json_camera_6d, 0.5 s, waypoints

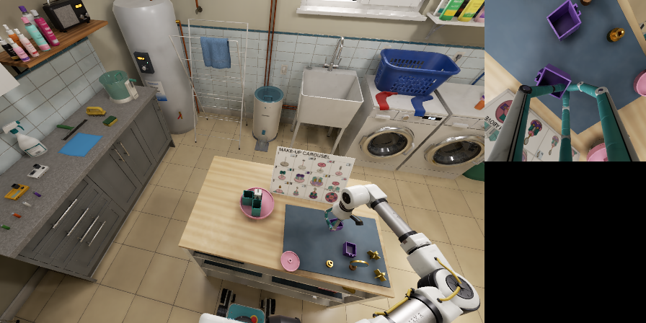R 452 322 1042, 1 63 78, -99 12 -9, 0, tips 0 -5 198, 3 4 198, -3 4 199. Base. Camera 1112, -1 -63 -78
{"arm": {"position": [0.452, 0.322, 1.042], "rotation": [0.151, 0.766, -0.625, -0.989, 0.123, -0.088], "gripper": 0.000, "thumb": [0.000, -0.005, 0.198], "index": [0.003, 0.004, 0.198], "middle": [-0.003, 0.004, 0.199]}, "base": [0.000, 0.000, 0.000]}

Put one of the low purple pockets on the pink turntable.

{"arm": {"position": [0.385, 0.277, 1.041], "rotation": [0.743, 0.512, -0.431, -0.669, 0.586, -0.457], "gripper": 0.077, "thumb": [0.000, 0.034, 0.176], "index": [-0.044, -0.025, 0.163], "middle": [0.044, -0.026, 0.163]}, "base": [0.000, 0.000, 0.000]}
